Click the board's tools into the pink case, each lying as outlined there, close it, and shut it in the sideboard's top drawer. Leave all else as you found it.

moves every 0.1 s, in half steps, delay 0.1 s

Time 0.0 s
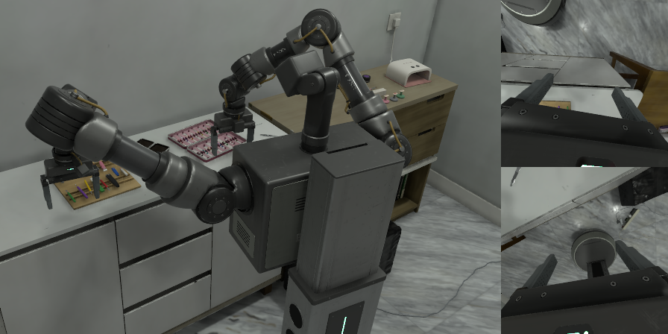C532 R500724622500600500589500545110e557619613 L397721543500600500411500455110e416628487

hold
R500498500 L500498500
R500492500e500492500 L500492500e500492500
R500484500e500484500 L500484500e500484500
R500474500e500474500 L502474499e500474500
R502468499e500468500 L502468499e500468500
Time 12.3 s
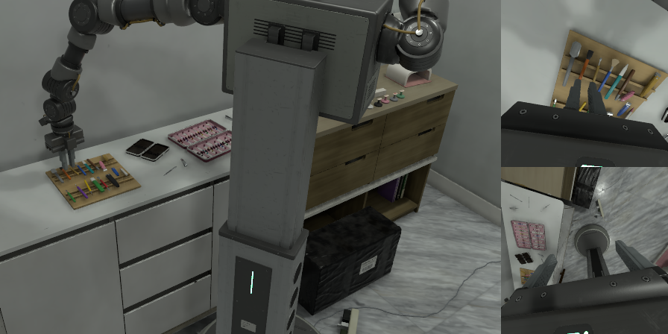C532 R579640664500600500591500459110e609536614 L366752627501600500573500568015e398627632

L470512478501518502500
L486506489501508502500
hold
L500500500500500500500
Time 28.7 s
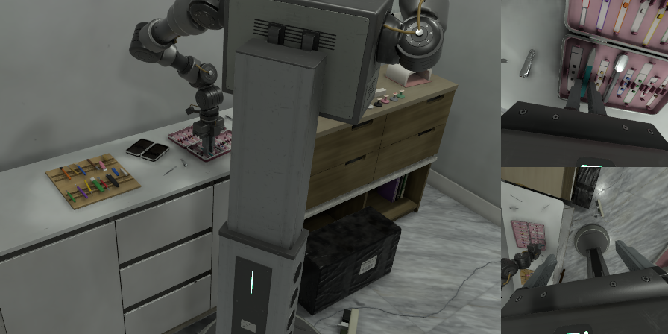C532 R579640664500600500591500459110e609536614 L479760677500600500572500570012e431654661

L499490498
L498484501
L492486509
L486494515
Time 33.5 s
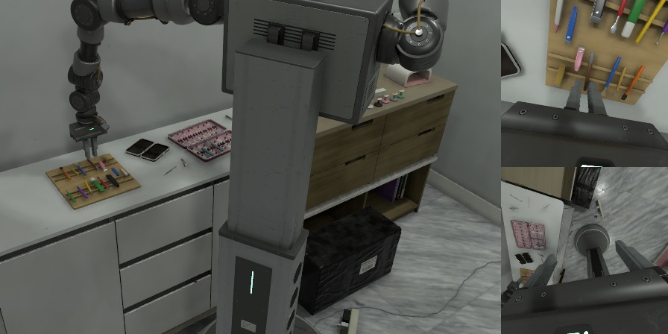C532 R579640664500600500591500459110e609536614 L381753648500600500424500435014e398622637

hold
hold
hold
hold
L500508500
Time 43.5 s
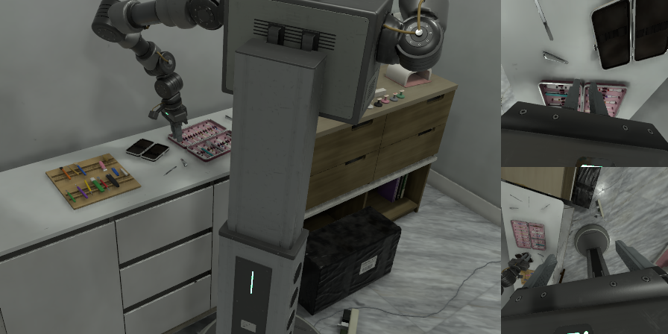C532 R579640663500600500591500459110e609536614 L449748677512599509439500579018e408633649

L400500453507426494500
L400500453507426496500
L400500453508426498500
L398498451508424498500
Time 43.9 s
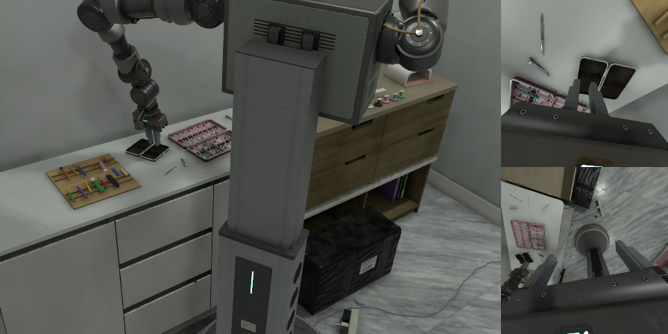C532 R579640663500600500591500459110e609536614 L429748667508598519408500539018e401624642

L398500451508424500500
L400502451508426500500
L400504451509426502500
L400506451509426502500
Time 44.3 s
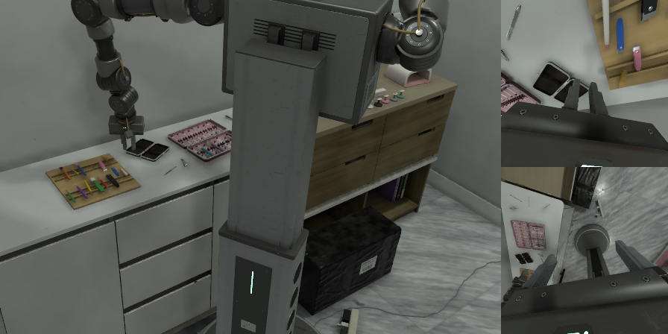C532 R579640664500600500591500459110e609536614 L409749658497597525401500488018e398619639

L404510452507430502500
L416514456507438502500
L441518472505458503500
L468520484503476503500
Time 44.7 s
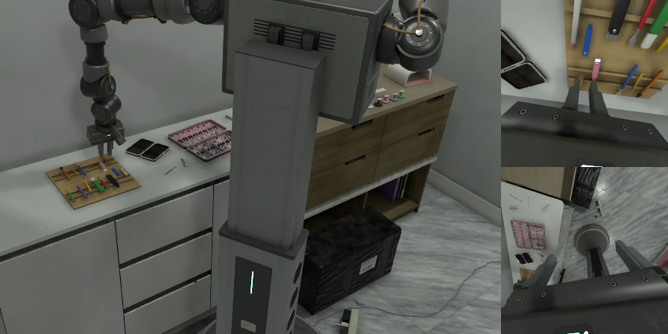C532 R579640664500600500591500459110e609536614 L391751648484595526416501445018e397621636

L489514493
hold
hold
hold
hold
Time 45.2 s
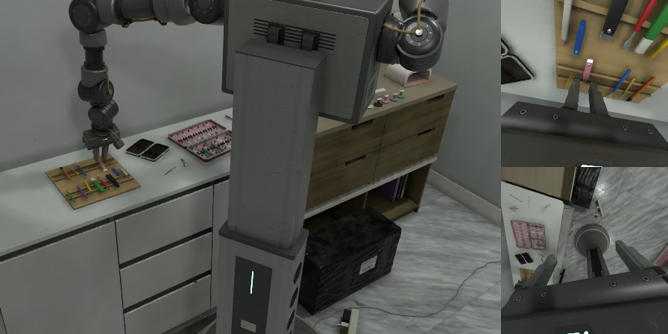C532 R579640664500600500591500459110e609536614 L388753647481595525420500440018e397624634

L500510500498502499500
L502518499
L502520499498502499500
L500516500
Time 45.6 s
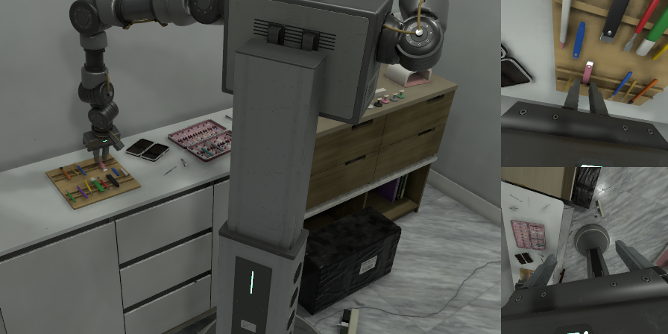C532 R579640664500600500591500459110e609536614 L389755647482595524420500440018e398625634

L500510500
L502504499500500500482
hold
L500500500
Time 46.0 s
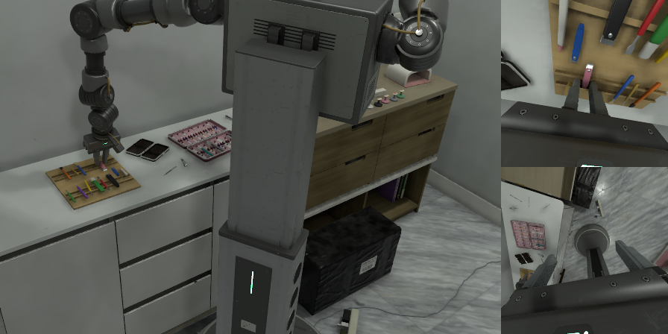C532 R579640664500600500591500459110e609536614 L388757647482595524419500441014e398627633

hold
L500498500
L500488500
L504476501500502500500
L529470512498520499500
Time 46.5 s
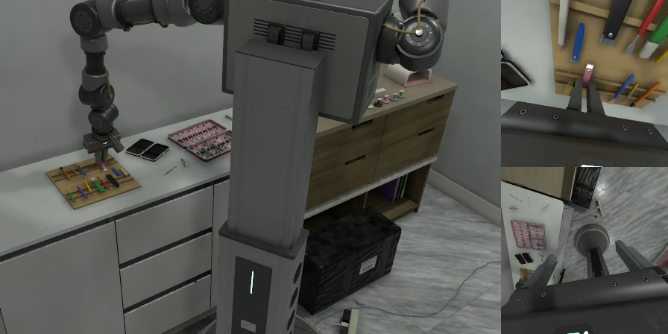C532 R579640664500600500591500459110e609536614 L388757647482595524419500441010e398627634

L560470526497542497500
L584476537495562497500
L594482543493570498500
L599490545493572498500
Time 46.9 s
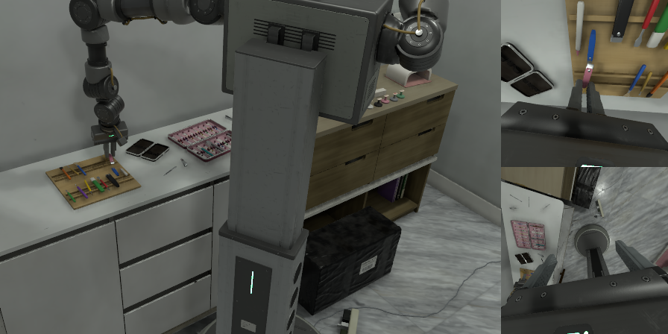C532 R579640663500600500591500459110e609536614 L398751652489596525407500463010e398621636

L601494545493574498500
L601498543491574498500
L598498542492574500500
L596498542492574502500
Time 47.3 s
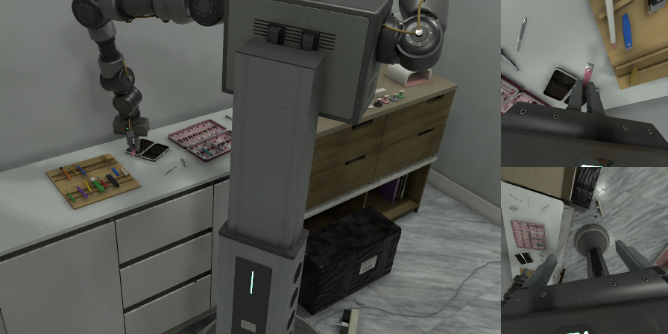C532 R579640664500600500591500459110e609536614 L418750660503597522401500513010e399621639

L600500541492574502500
L598500542493572504500e525538528
L598500542495574504500e531542534
L594500543495574506500
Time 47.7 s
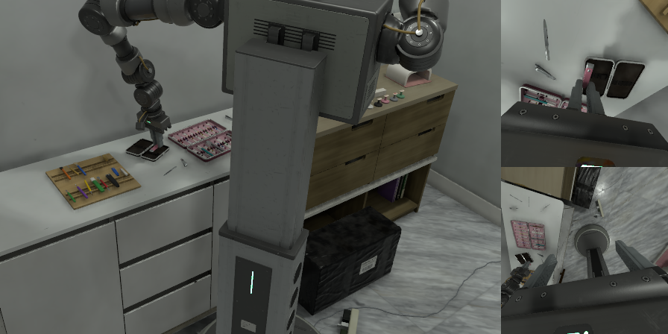C532 R579640663500600500591500459110e609536614 L438750669510598514420500560010e402627643

L594500541495574506500
L594500541496572507500
L594500541496572507500
L594500543498574509500
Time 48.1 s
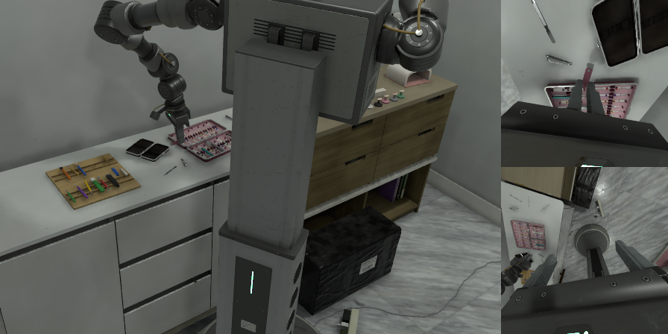C532 R579640664500600500591500459110e609536614 L456750677512599505460500592010e410636651

L592500543500574508500
L594500543500574508500
L594502543500572508500
L592506543502572508500
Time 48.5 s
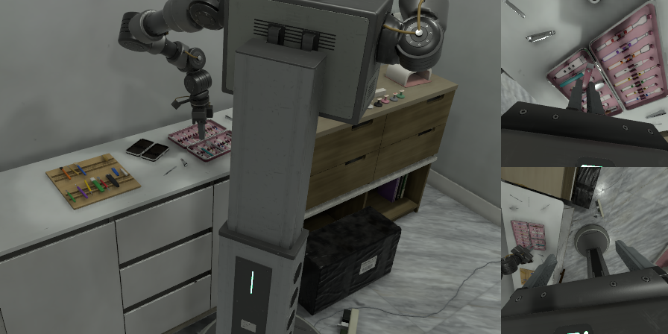C532 R579640664500600500591500459110e609536614 L475750686507600499510500599010e425646661

L592512543504572507500
L585518541504568507500
L575524536504560505500
L553526524503542503500
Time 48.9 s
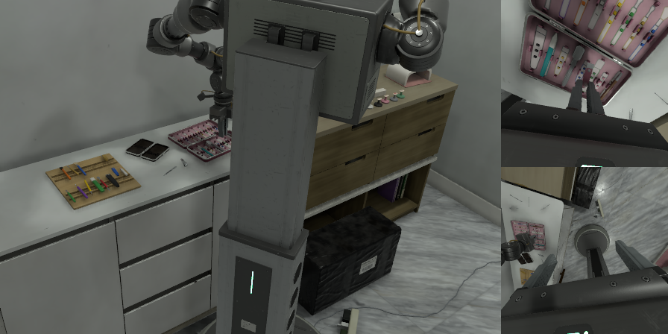C532 R579640664500600500591500459110e609536614 L493752695502600499556500583010e444652672

L527524513502522501500
L509514503
hold
L500500500500500500500
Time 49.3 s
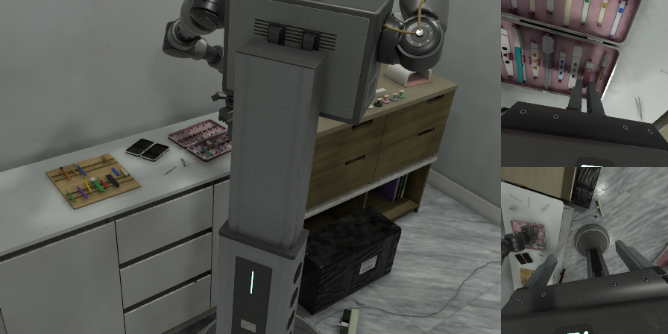C532 R580640664500600500591500459110e609536614 L500757698500600500572500570010e454655674

hold
hold
L502508499
L501514498
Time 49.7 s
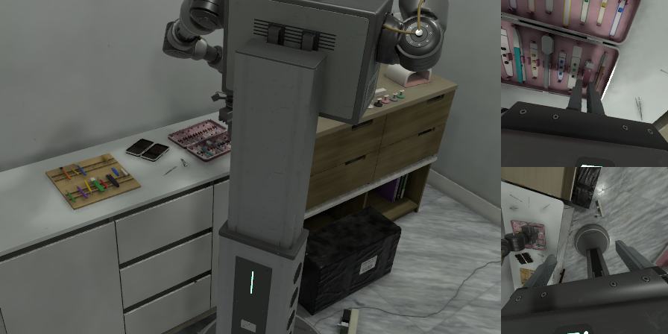C532 R579640664500600500591500459110e609536614 L500757699500600500572500569010e454655674

L499516498
L498514501
hold
L500504500500500500510
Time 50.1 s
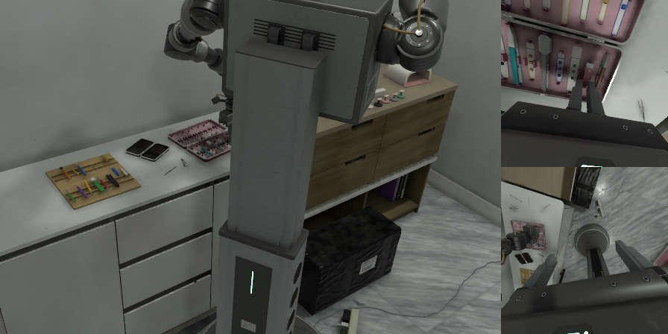C532 R579640664500600500591500459110e609536614 L500760698500600500572500570010e455656674

L500500500500500500504
hold
L500488500
L498480501
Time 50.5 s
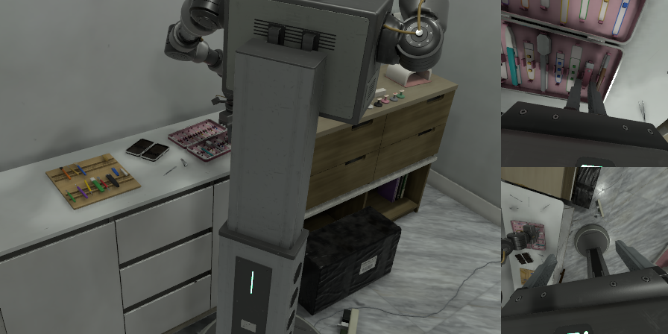C532 R579640664500600500591500459110e609536614 L500760698500600500572500570014e456657674

L492484509
L486494515
L488500514
hold
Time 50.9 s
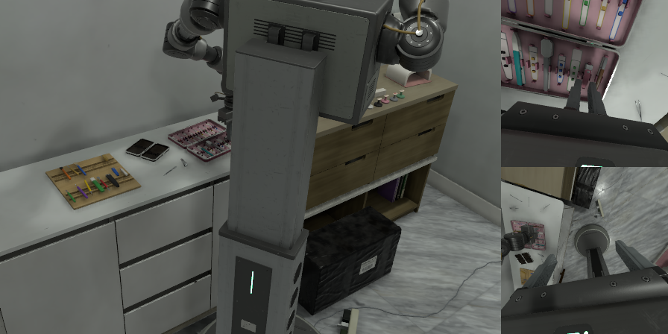C532 R579640663500600500591500459110e609536614 L499758700500600500572500570014e454655674

L500500500
L501500498500500500486
hold
hold
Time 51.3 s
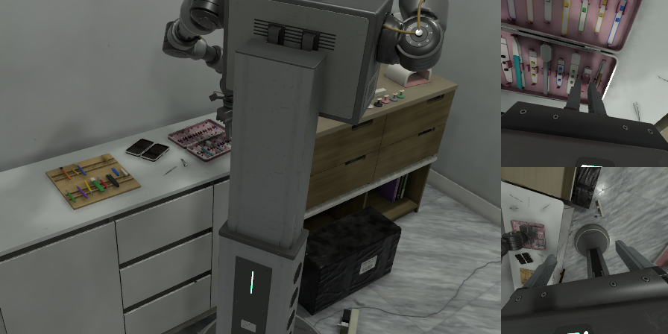C532 R579640664500600500591500459110e609536614 L498758701500600500572500570014e454655674

hold
hold
L500506500e503496503
L500512500
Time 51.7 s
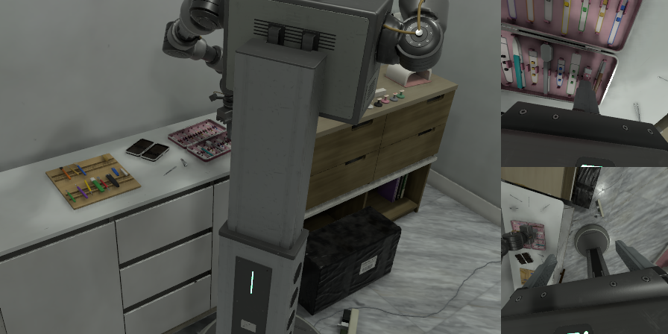C532 R579640664500600500591500459110e609536614 L498758701500600500572500570000e454655674

L500518500
L500520500
hold
L500520500500500500500
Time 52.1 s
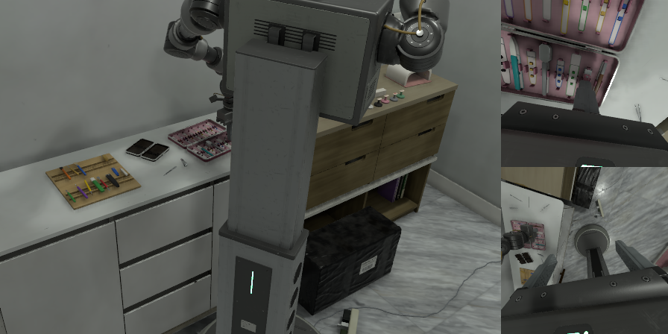C532 R580640663500600500591500459110e609536614 L498759701500600500572500570000e455655675

hold
hold
hold
L500508500
L497494497
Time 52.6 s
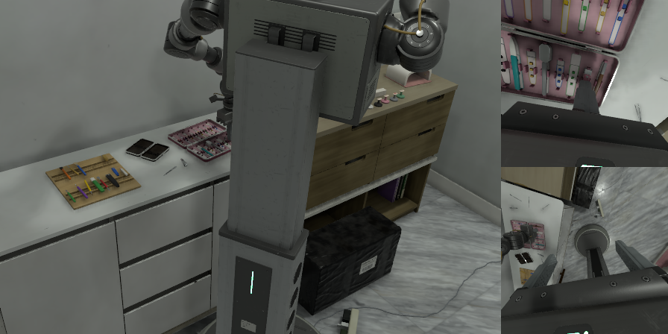C532 R579640663500600500591500459110e609536614 L498759701500600500572500570000e455655675

L480476483
L461458466500502500513
L438456446
L423464431500502500500
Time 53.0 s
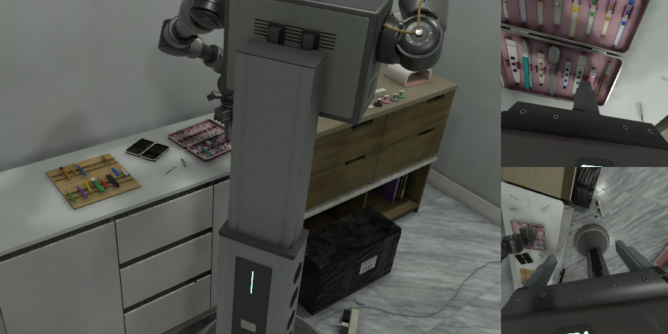C532 R580640664500600500591500459110e609536614 L495755698500600500572500569000e449653674

L415476425500502500500
L415486425500504500500
L415494425
L415498425498504499500
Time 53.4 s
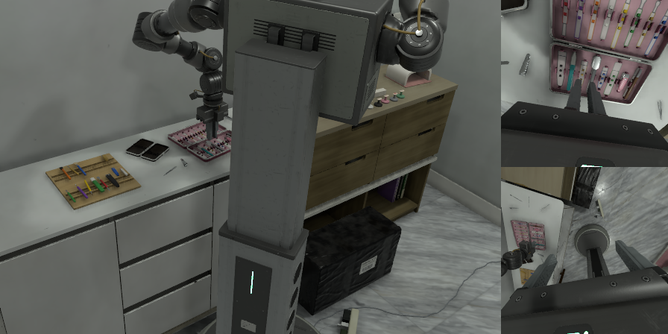C532 R579640663500600500591500459110e609536614 L479750683500600501573500568013e430646666

L415500425
L414498423500504500500
L414498423
L415500425500504500500
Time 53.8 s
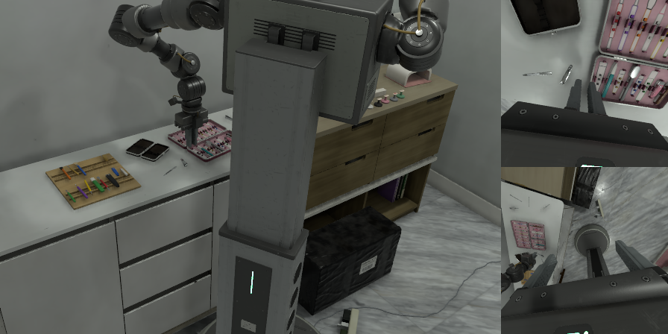C532 R579640664500600500591500459110e609536614 L462749668500600500575500566013e416639656

L415502425
L415500425499504498500
L414500423
L415498425500504500500
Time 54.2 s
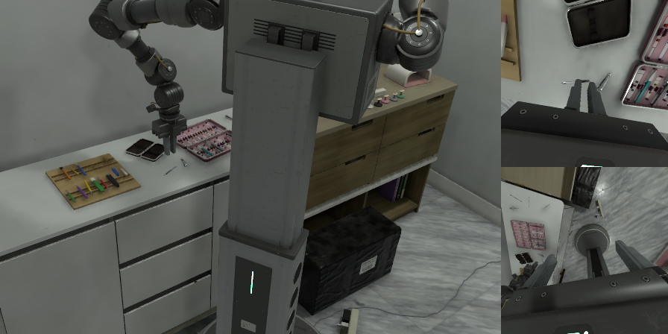C532 R579640664500600500591500459110e609536614 L445749653500600500576500564013e406630648

L415500425
L415500425500504500500
L414500423
L412500424500504500500
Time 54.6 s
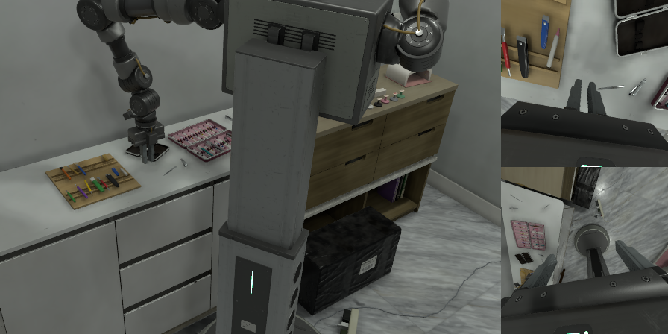C532 R579640663500600500591500459110e609536614 L428750638500600500578500563013e400622642

L415504425
L415506425502504499500
L422510429
L432514439500502500500
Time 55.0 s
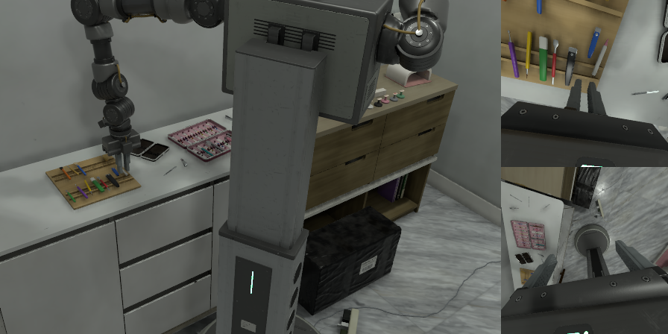C532 R579640664500600500591500459110e609536614 L411750623500600500579500561013e398620638

L455520461
L477520478
L491514492
hold
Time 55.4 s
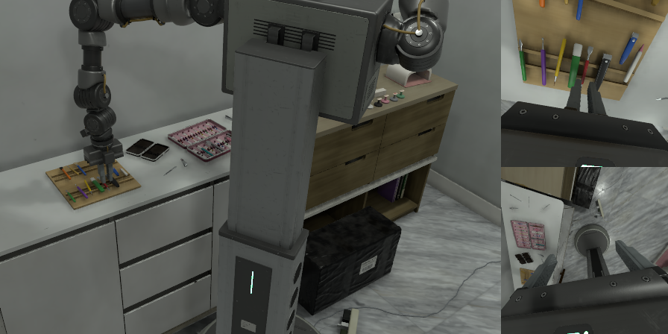C532 R579640663500600500591500459110e609536614 L400754614500600500580500560013e398624635

hold
hold
L506500492e504504505
L514500483
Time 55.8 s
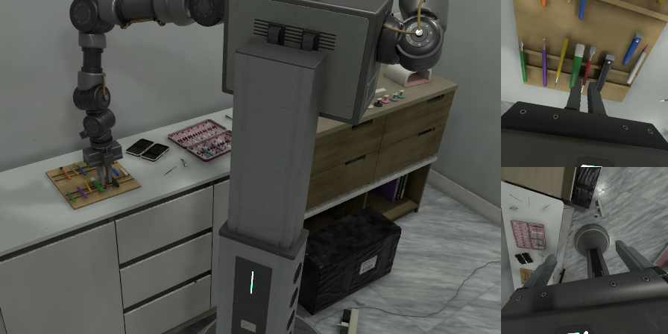C532 R579640664500600500591500459110e609536614 L400754614500600500580500560013e398625634

L527504471
L531508464
L524518470
L512524486
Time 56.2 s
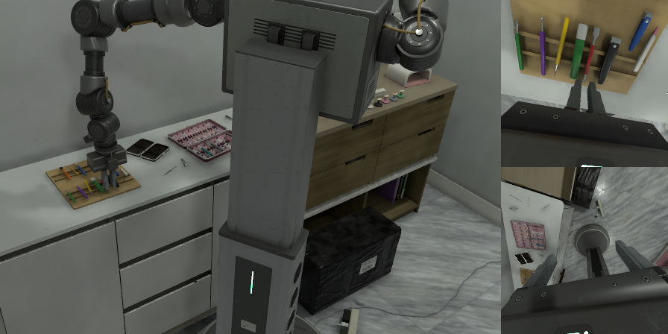C532 R579640664500600500591500459110e609536614 L405756608500600500580500560013e398628634

L504518499
L505508503
L504500505
L506498505
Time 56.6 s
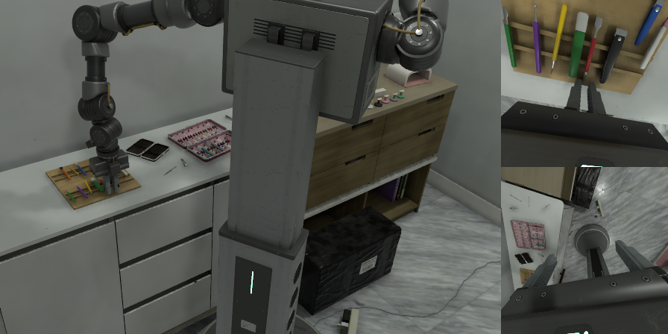C532 R579640664500600500591500459110e609536614 L406759607500600500580500560013e399632633

L506498505
hold
L502500501
L501498502
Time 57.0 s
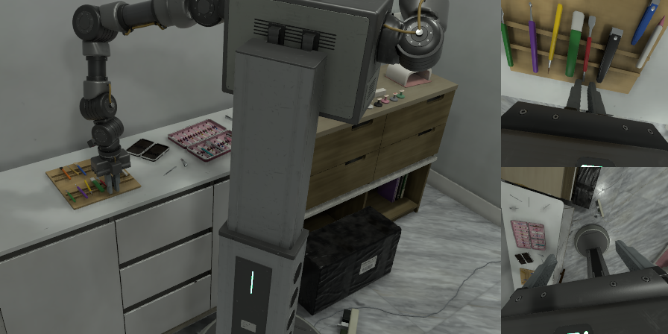C532 R579640663500600500591500459110e609536614 L407758608500600500580500560013e399631633

L500490500
L496482501
L483482513500494500500
L471488530500486500500
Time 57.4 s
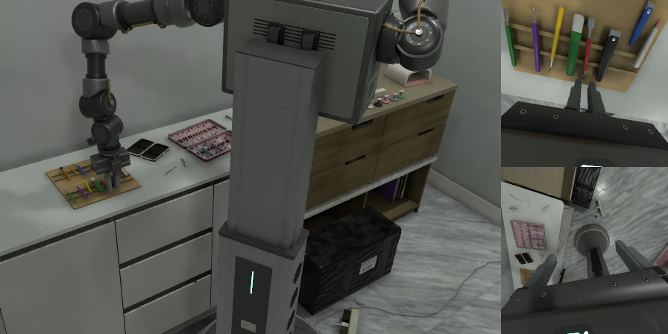C532 R579640664500600500591500459110e609536614 L407756609500600500580500560013e399630634

L469494534500486500500
L477498528500490500500
L488500514500494500500
hold
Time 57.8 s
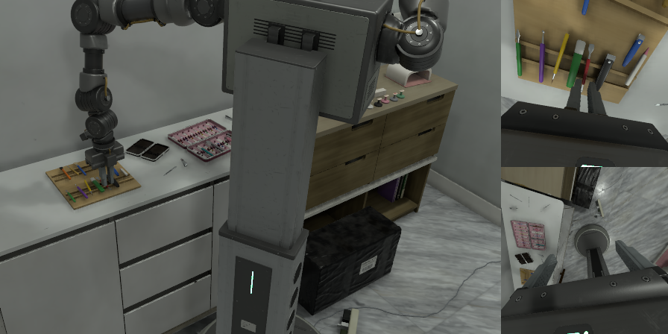C532 R579640664500600500591500459110e609536614 L401755614500600500574500567013e398626635

hold
hold
hold
L502506499
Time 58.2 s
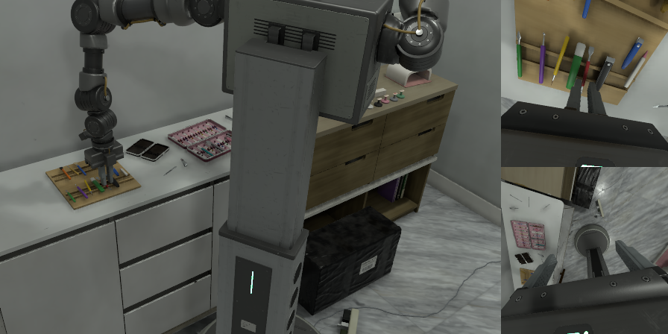C532 R579640663500600500591500459110e609536614 L401755614500600500574500567013e398626635

L502510499
L502514499
L500514500
L499510498
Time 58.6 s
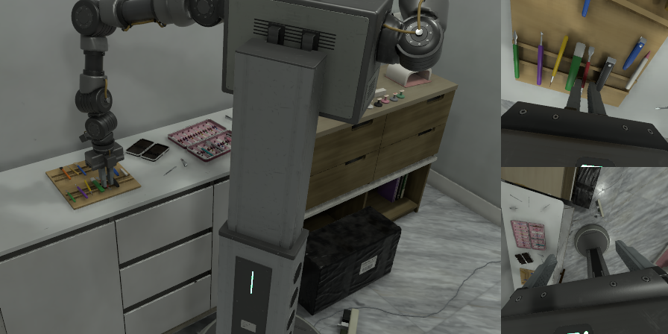C532 R579640664500600500591500459110e609536614 L401757614500600500574500567013e399628635

L500504500
hold
L500500500500498500487
hold
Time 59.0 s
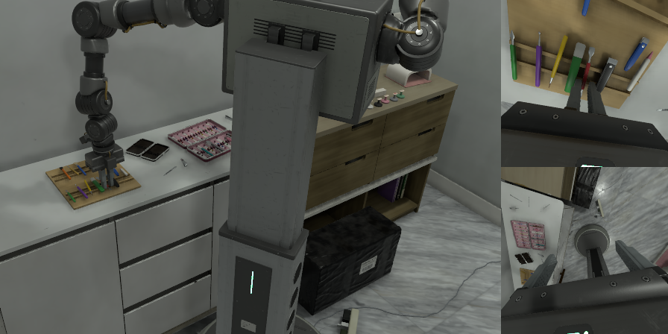C532 R579640664500600500591500459110e609536614 L401758614500600500574500567013e399629635

hold
hold
L502498499
L502488499
L504478505
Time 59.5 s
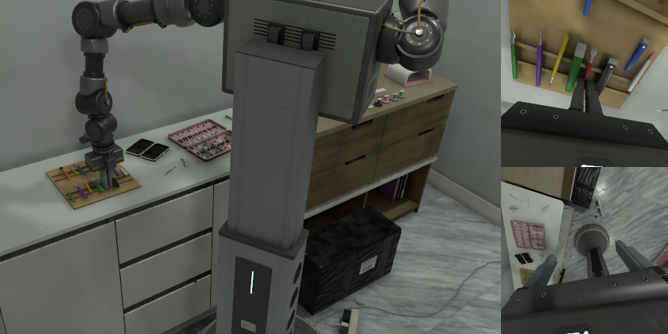C532 R579640664500600500591500459110e609536614 L401758614500600500573500568005e399629634

L516468525
L533468548
L548472571
L559480585
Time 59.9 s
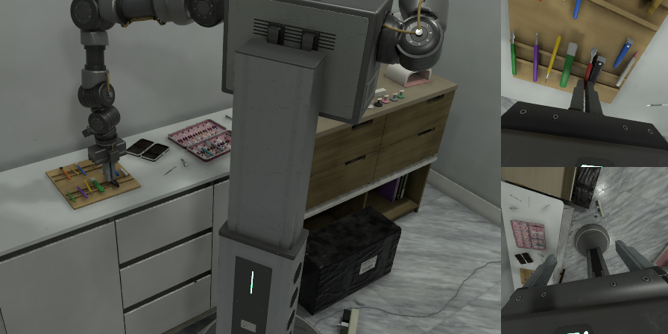C532 R579640663500600500591500459110e609536614 L404753619500600500573500568005e398623637

L563488592
L563492592
L563496592500498500500
L563498592
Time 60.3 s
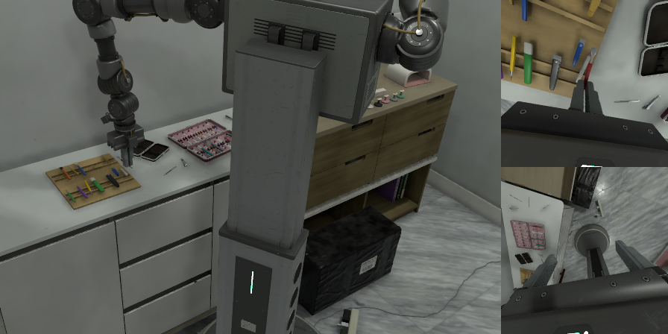C532 R579640664500600500591500459110e609536614 L416750637500600500573500568005e399619641

L563500592
L564500594
L566500593
L564500594
